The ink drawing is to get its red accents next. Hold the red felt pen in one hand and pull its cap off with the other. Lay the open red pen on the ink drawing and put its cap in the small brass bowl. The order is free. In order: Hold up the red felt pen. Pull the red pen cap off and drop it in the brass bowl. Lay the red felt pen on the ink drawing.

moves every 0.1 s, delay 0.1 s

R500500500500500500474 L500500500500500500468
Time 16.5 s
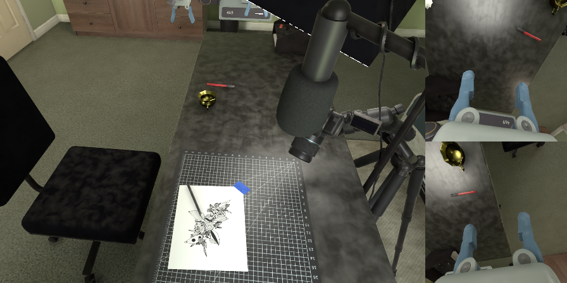C544 R468617559500600500400500510072e483561625 L550614571500600500400500510072e589561615

R502503499500498500500 L500502499499502501500
R505508498499496500500 L500504497498504502500
R511517496498491500500 L501509492497508503500
R517528494496485500500 L502514488495513505500
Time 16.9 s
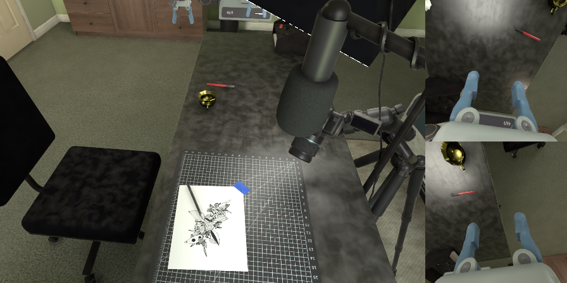C544 R469618559500600500400500508057e483561625 L550615570499600499401499512053e590561614

R522536493495480500500 L502518484493518507500
R525541492494477499500 L502520482491521509500
R526543492494476499500 L501522482491522510500
R525543492494475498500 L501522481491522510500
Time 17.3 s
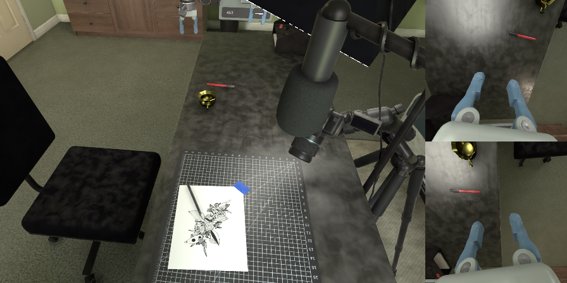C544 R475628557500600496401500490046e482561624 L550620566493600494404495528040e598562610

R525543492494475498500 L501523481490523510500
R525542492494474498500 L502523481490523510500
R524541492494474497500 L502523481490523510500
R523540493494474497500 L502523481491523510500
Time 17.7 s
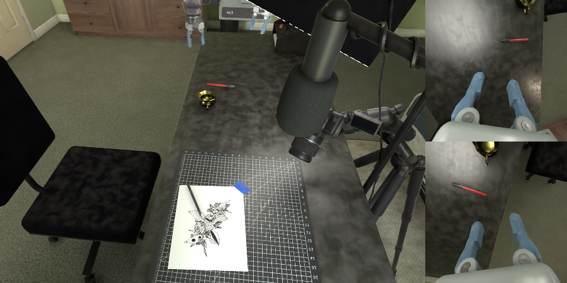C544 R483643554505599489408500460046e481564620 L551628560478597487417489554040e607566606

R522539494494475496500 L502523481491523509500
R521538494494475496500 L502523481490523509500
R520537494495475496500 L502523481490523510500
R519536495495475496500 L502523481490522510500
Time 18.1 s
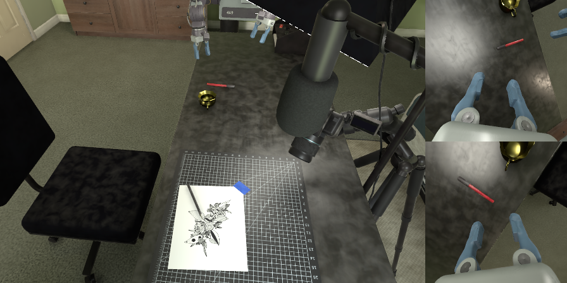C544 R489654552511598486420500439046e481568615 L551634554467593485432487572040e614571601

R518535495495474495500 L502522481490522510500
R517535496496474495500 L502523482490523510500
R516534496496474495500 L503523482491523509500
R516533497497475494500 L503523482491523509500
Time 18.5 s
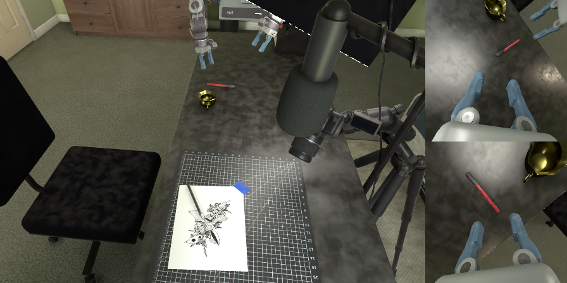C544 R496666550521597486443500418046e481574609 L551642548452586486456490589040e620577598

R514531497497476494500 L503522482491522509500
R513529498497476494500 L503522483491522509500
R510524499498479495500 L502519485492519508500
R508518499498484496500 L502515489493514507500
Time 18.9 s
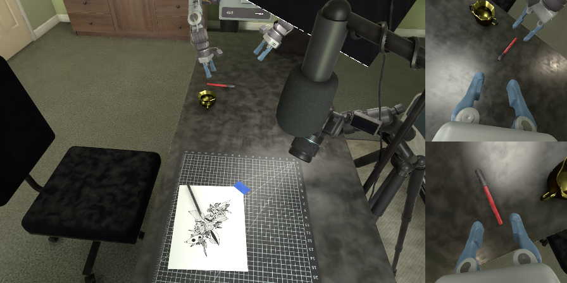C544 R501676549530595490467500406046e480582604 L552649542441580491480496598040e622584593

R505512499499490498500 L501509493495509505500
hold
L500502498499502501500
hold
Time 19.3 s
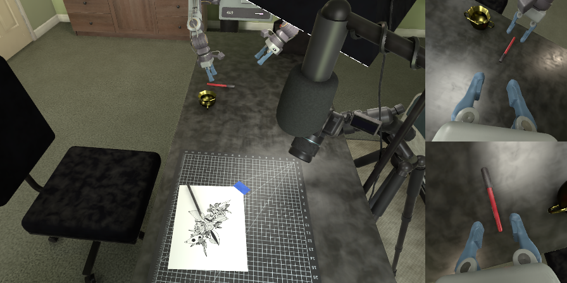C544 R502680549533594493478500402046e480587601 L553652540436576494490500600040e623588591

hold
hold
R502504500500500500484
R505509499
R509519498
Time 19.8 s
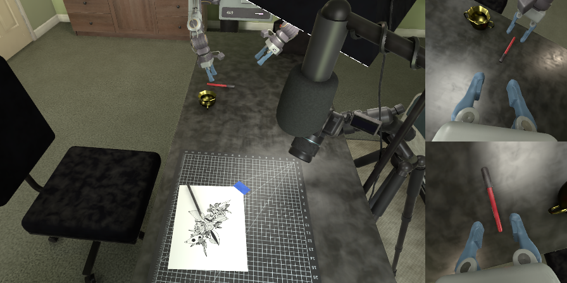C544 R502680549533594493478500402046e480587601 L552652540436576494490500600040e623589591

R511526498
R511527498
R509522499
R505514499
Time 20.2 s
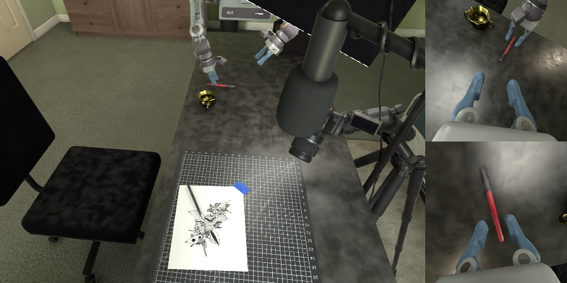C544 R505687549533594493479500402030e482593598 L552652540436577494490500600040e623589591

R503508499
hold
hold
hold
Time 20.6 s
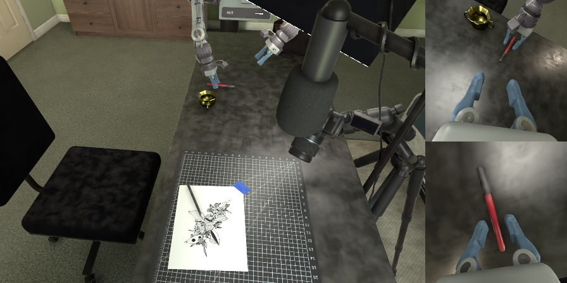C544 R507691548533594493478500402030e483595597 L552652540436577494490500600040e623589591

R500501500500500500490
R500501500500500500490
R500501500500500499490
R500501500500500500490
R500501500500500500480
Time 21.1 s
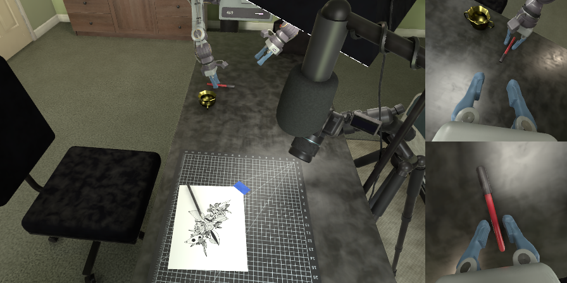C544 R507691548533594493478500402024e483595597 L552652540436576494490500600040e623589591

hold
hold
hold
hold
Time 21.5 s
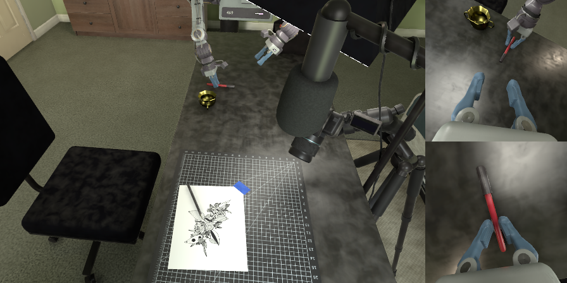C544 R507691548533594493478500402009e483596597 L552652540436577494490500600040e623589591

hold
hold
R500497500 L497500501500501501500
R500492500 L493500502500504504500
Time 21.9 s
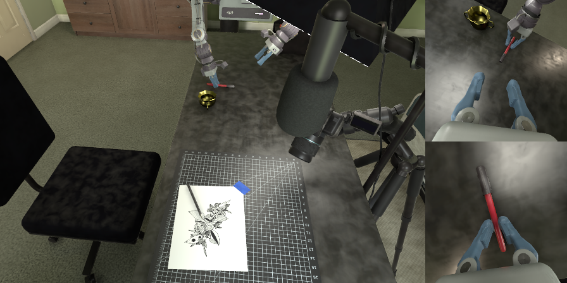C544 R507691548533594493478500402009e483596597 L552652540436577494490500600040e623589591

R500479500 L485501504501507508500
R500464501 L477501506501511512500
R500451502 L471501507501514515500
R500442503 L468501509501516516500
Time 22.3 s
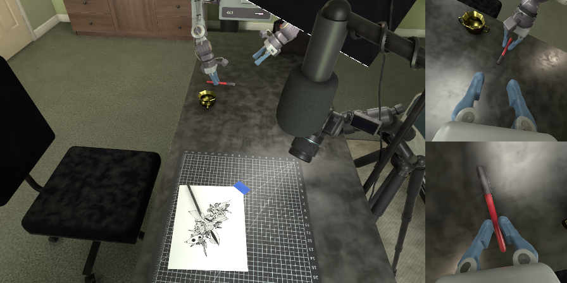C544 R507686548533594492478500402009e483592598 L549653541431572498497499600040e622591590

R501441505 L468501509501516517500
R501444506 L470501509501515516500
R501455506 L476501507501512513500
R501467504 L483501505500508510500
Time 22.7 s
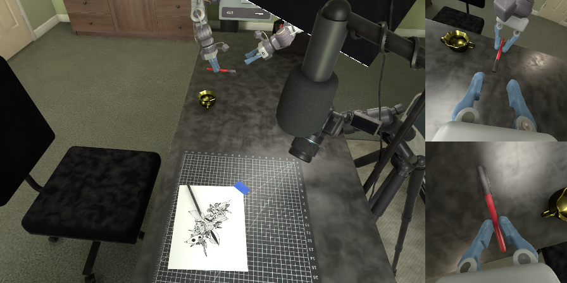C544 R507668550533594492478500402009e483579605 L539653543420559512514499599040e618599586

R501481503 L490501503500505506500
L495500501
hold
hold
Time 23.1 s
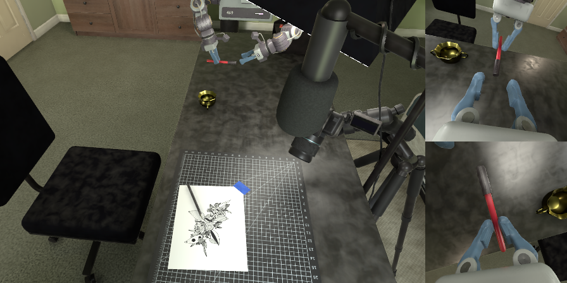C544 R507660551533594493478500402009e482575609 L534653545417552518522500598040e616604584

hold
L497502501500500500490
L493504502
L486509504
L480513505
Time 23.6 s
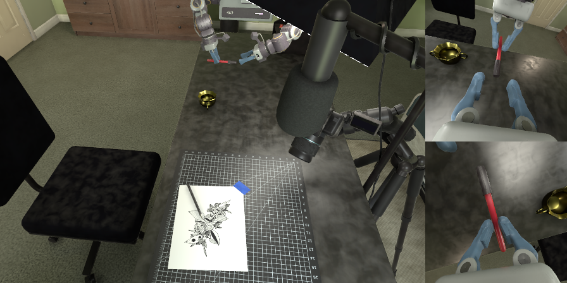C544 R507660551533594493478500402009e482575609 L533654545417552519522500598039e616604584

L478514505
L479513504
L485509503
L491506502
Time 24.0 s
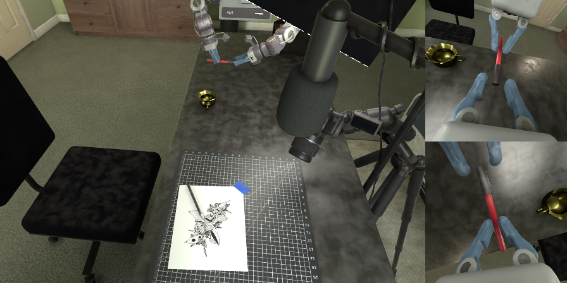C544 R507660551533594493478500402009e482575609 L528657546417552519522500598030e611607583

L496503501
hold
hold
hold
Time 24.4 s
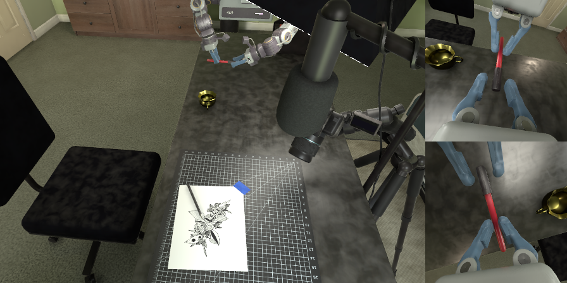C544 R507660551533594493478500402009e482575609 L525659547417552519522500598030e609608583

L500500500500500500470
hold
hold
hold
hold
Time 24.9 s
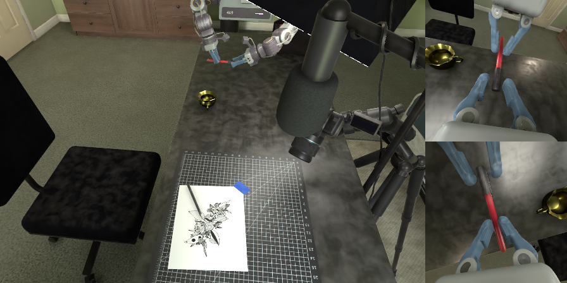C544 R507660551533594493478500402009e482575609 L525659547417552519522500598020e609608583

hold
hold
hold
hold
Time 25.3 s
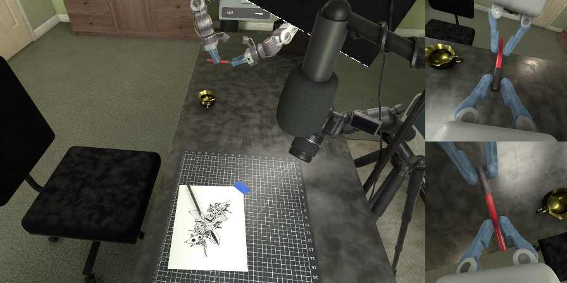C544 R507660551533594493478500402009e482575609 L525659547417552519522500598014e609608583

R498500500 L503500499
R497500501 L506500499
R493500502 L511500497
R489500502e491499502 L516500496
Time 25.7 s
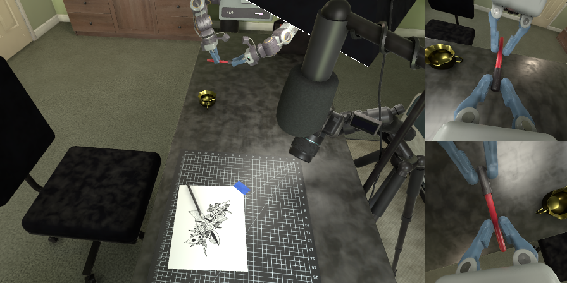C544 R507660551533594493478500402009e482575609 L525659547417552519522500598013e610608583

R488500503e490499503 L519499496
R487500503 L518499496
R487501503 L515499497
R486500503 L512499498
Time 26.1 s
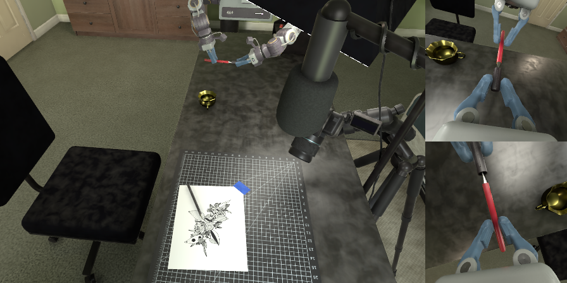C544 R503660552533594493479500402009e480574610 L530659546417552518522500598013e613607583

R485500503500501500500 L507500501500500499500
R482500504500503500500 L504501505499500497500e505496501
R474501506500509500500 L502502511498500492500
R466501509500516500500 L502502517498500488500
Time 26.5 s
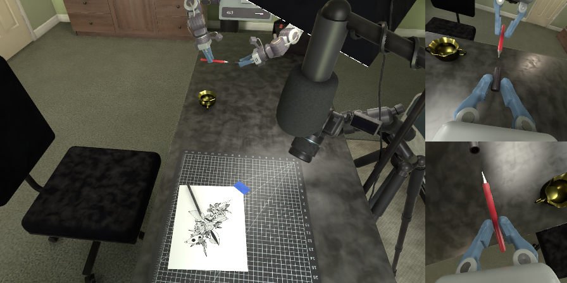C544 R500660552533594492478500402009e477574611 L533659545417552518522500598013e615607584

R460502511500521500500 L502503522497500484500
R459501513500523500500 L502504526496500482500
R460502514500524500500 L503505528496500480500
R460502515500525500500 L504505529496500479500
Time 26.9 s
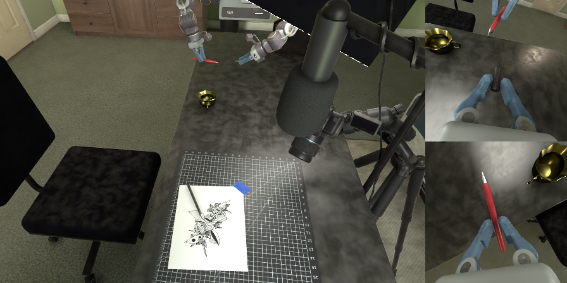C544 R488660556531594486459500409009e472572615 L534660552425565516521500598013e615599585

R461502516500525500500 L504505529496500479500
R462502518501525500500 L504505529495501479500
R464502519501525500500 L504506529495501479500
R465502520500525501500 L504506529495500479500
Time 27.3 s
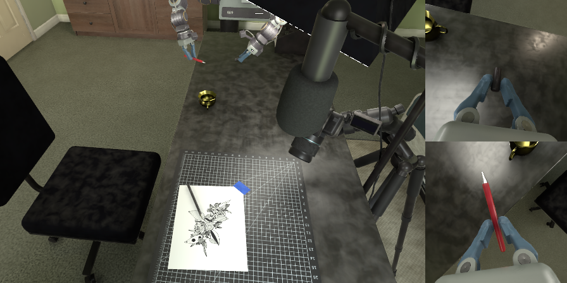C544 R477661560527594479439500421009e466569621 L535661560439578513521500598013e611589588

R465502521500525501500 L504506529496500479500
R466503522500525501500 L504506529496500479500
R467503523500525500500 L504507529496500480500e471482513
R468503524500525500500 L504507529495500480500e469485513
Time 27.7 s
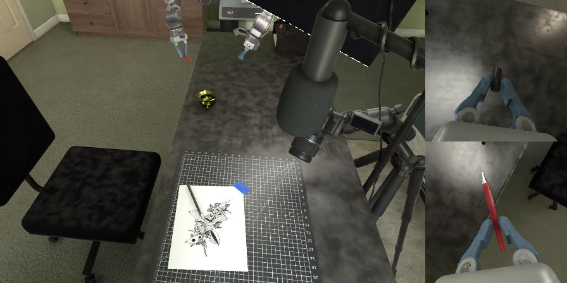C544 R464661567519594472418500443009e462567627 L536663570461592509521500598013e603580592

R469503526500525500500 L504507529495500480500
R470503527500525500500 L505507529495500479500
R472503528501525500500 L504507527496500480500
R474503527501523500500 L504507524497500482500
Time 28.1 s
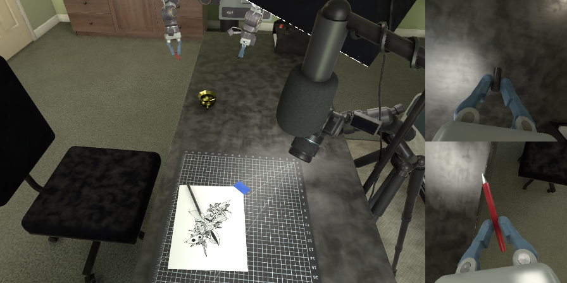C544 R454662575511594467405500468009e458566634 L537665579482598504521500598013e593576597

R479503524501519500500 L503505518497500487500
R484503518500513500500 L502504513498500491500
R490502512500508500500
hold
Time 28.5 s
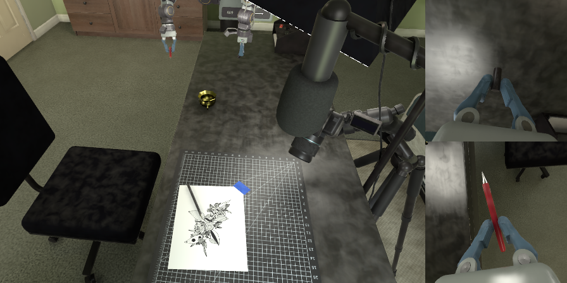C544 R447663582504594466401500488009e456565640 L538667585497600500521500598013e584574601

hold
hold
hold
B502499500
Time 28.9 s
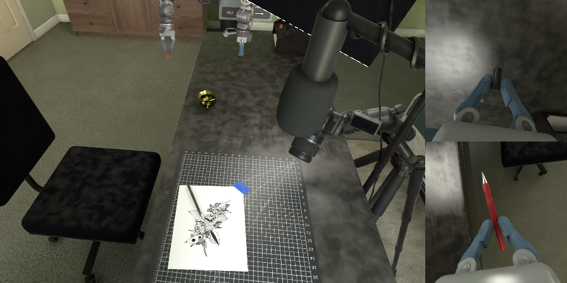C544 R445663584503594466400500493009e456564641 L538667586500600500521500598013e583574601

B509496500
B518492500
L499499498 B528487500
B538483500
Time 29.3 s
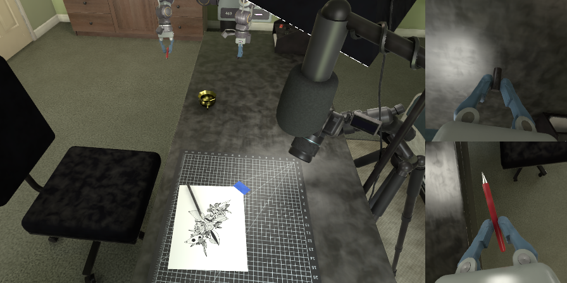C544 R443664579503594466400500493009e454564637 L536668582500600500521500598013e581574598

B546480500
B552477501
B556474501
B559473500
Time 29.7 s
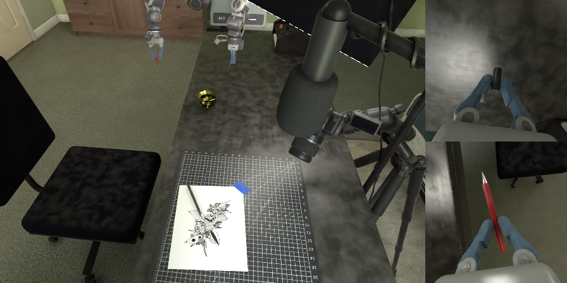C544 R432664560503594466400500492009e444564619 L525667563500600500521500598013e571574580

B562472500
B562472500
B561472501
B558474500
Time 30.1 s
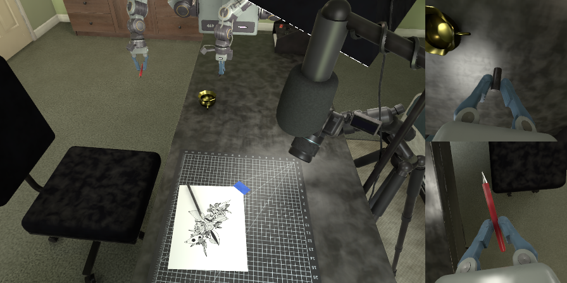C544 R417663534503594466400500492009e429565594 L510667537500600500521500598013e557574555

B554476500
B548478500
B541481501
B532485500
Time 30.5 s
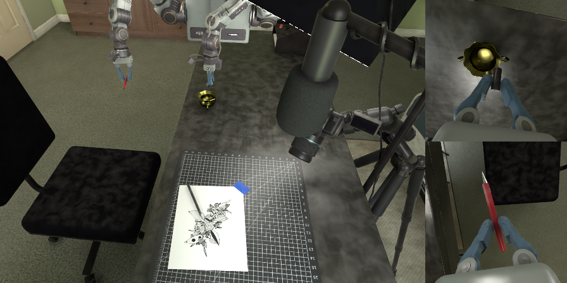C544 R405663513503594466400500492009e416565572 L498667516500600500521500598013e544574533

B523490500
B514494500
hold
hold
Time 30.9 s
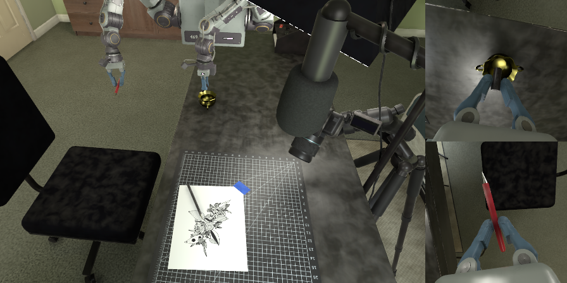C544 R400663504503594466400500492009e410565561 L493667507500600500521500598013e538574523

hold
hold
hold
hold
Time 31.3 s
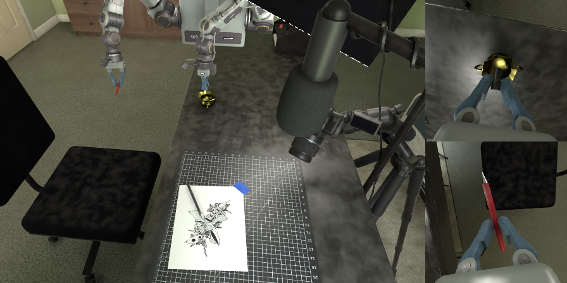C544 R400663505503594466400500492009e410564562 L493667508500600500521500598013e538574523

hold
L503502502
L506505503
L508515504
L507525504
